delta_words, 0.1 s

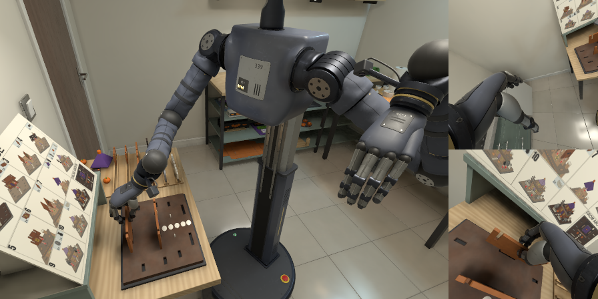R -291 626 557, -3 100 0, -94 -3 -33, 2, tips 15 39 124, 23 56 125, 6 57 125, -10 43 56, -22 42 51. L 258 284 357, 0 100 0, 74 0 68, 96, tips 15 12 123, 21 -106 124, 4 -106 125, -13 -107 122, -28 -104 102. Base. Camera 731, 2 54 84, 100 -3 0

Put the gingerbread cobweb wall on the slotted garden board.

R down 5 near 1 tipleft 2 close 2t502511496i499494498m500494497r500500500l500500500 L right 0 B500500500
